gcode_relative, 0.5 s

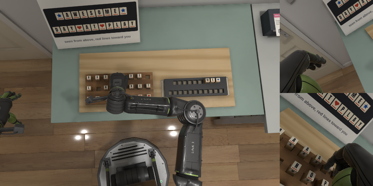R 532 -57 89, -1 -1 -100, 99 -17 -1, 20, tips 15 22 125, 15 71 125, 6 43 74, -10 40 66, -21 39 60. L 481 314 244, 0 0 -100, -100 0 0, 96, tips 15 12 123, 21 -106 124, 4 -106 125, -13 -107 122, -28 -104 102. Base. Camera 329 -125 1060, 15 -3 -99, -20 -98 -1

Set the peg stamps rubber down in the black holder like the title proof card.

T1 G91 G1 X2.3 Y16.9 Z-11.4 A0.0 B0.0 C0.0 S19.9
T2 G91 G1 X-0.1 Y-0.3 Z0.1
